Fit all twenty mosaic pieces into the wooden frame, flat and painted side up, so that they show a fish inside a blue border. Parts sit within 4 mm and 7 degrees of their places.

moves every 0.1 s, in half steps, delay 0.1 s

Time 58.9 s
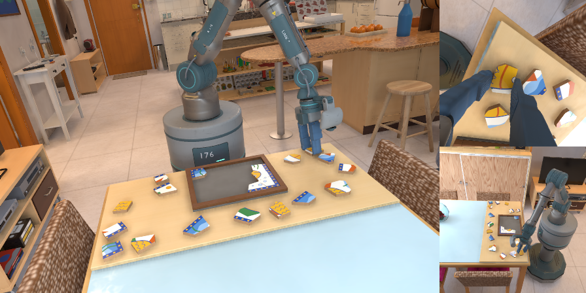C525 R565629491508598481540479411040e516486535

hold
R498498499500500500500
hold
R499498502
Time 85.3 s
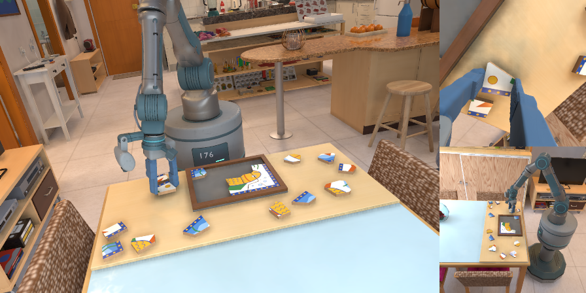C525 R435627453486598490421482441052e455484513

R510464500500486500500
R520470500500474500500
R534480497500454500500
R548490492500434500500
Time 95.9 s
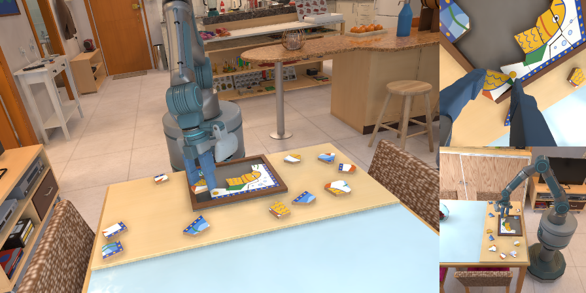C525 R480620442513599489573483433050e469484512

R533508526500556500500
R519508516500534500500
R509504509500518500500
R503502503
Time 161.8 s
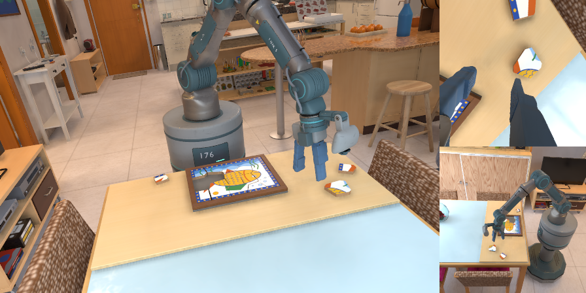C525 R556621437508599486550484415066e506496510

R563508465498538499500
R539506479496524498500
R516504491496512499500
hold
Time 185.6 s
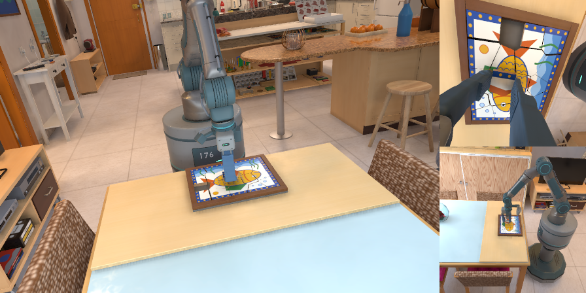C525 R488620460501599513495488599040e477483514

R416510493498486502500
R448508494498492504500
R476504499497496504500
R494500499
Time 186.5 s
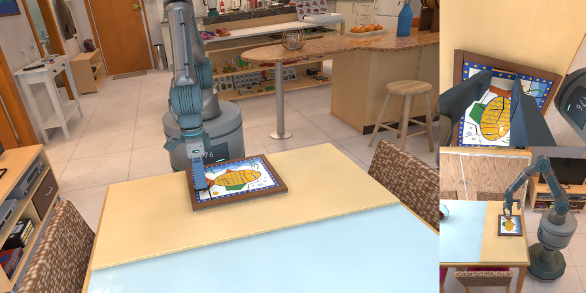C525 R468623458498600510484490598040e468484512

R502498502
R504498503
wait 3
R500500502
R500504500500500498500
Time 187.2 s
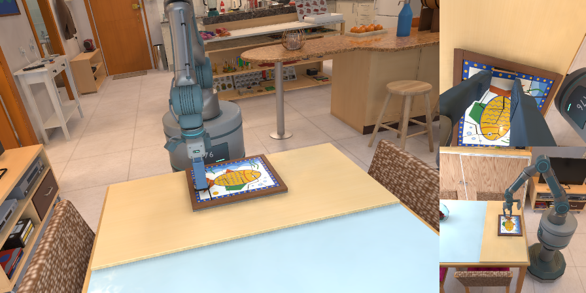C525 R469623458498600510484490598040e468484512

R500508500
R500508502
R500506502498500500500
R499504504
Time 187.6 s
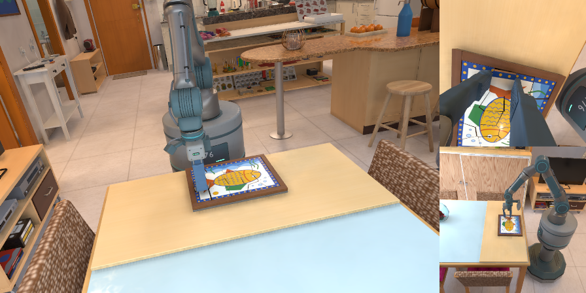C525 R469625458499599510484490598040e468485511

R499504504500500500510
hold
R500498500500500500505
R500498502
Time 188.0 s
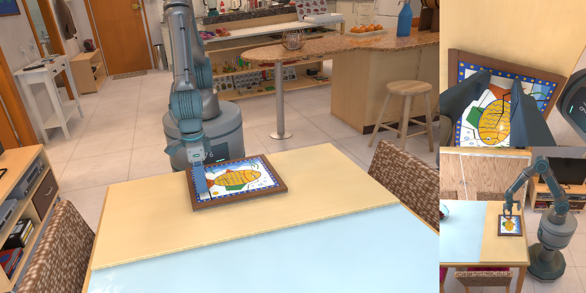C525 R468626459499600510484490598048e468485510

hold
hold
hold
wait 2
R502488502
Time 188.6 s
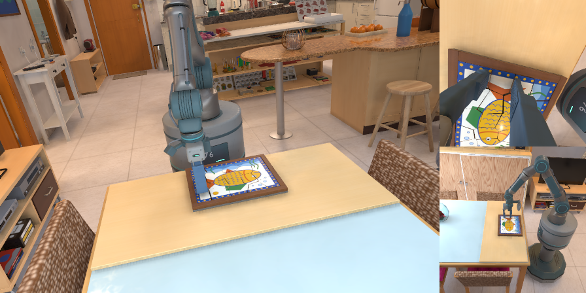C525 R468626459499600510484490598045e468485510

R502478502
R502460502
R504444503
R511430508498500500500
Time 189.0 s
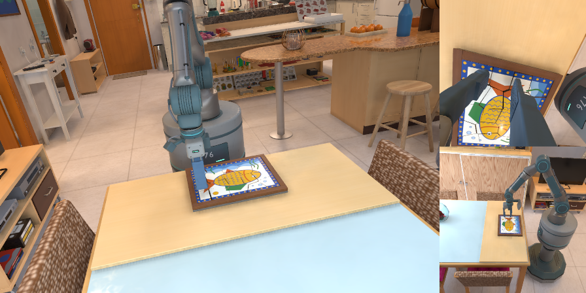C525 R469622459499600510484490598045e468483513

R522422516496500499540
R534418526494500499540
R546418531492500501540
R546426531492500501539
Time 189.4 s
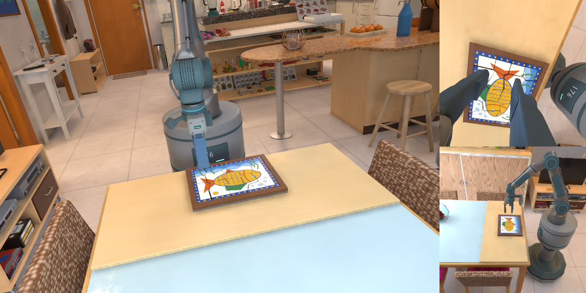C525 R473605461500600507484494599051e469475527

R540438529492500499500
R525456518
R513472510
R505488505
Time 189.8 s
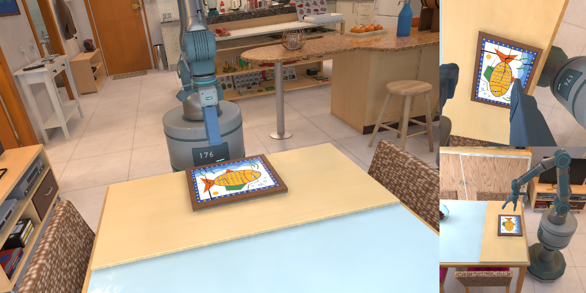C525 R481592467499600500484500599090e471470542

R502496502
hold
hold
hold
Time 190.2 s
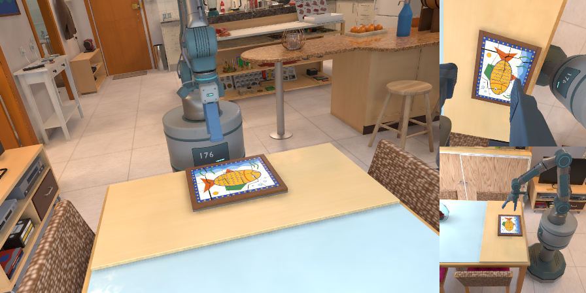C525 R482591467500600501484499599090e471470543

hold
hold
hold
hold
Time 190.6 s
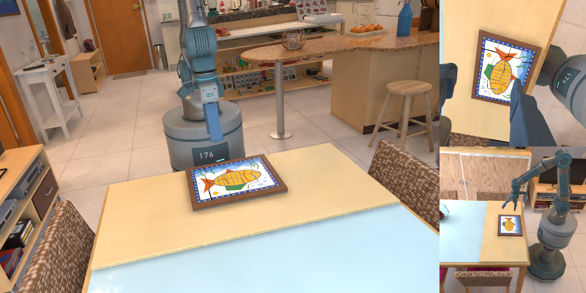C525 R482591467500600501484499599090e471470543

hold
hold
hold
hold
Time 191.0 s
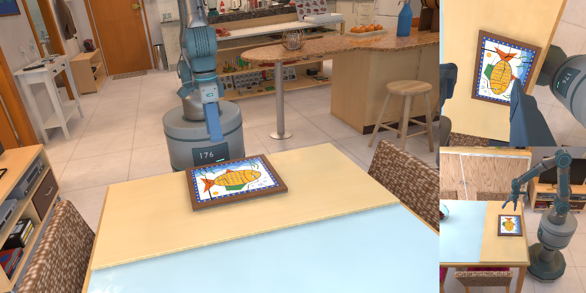C525 R482591467500600501484499599090e471470543

done
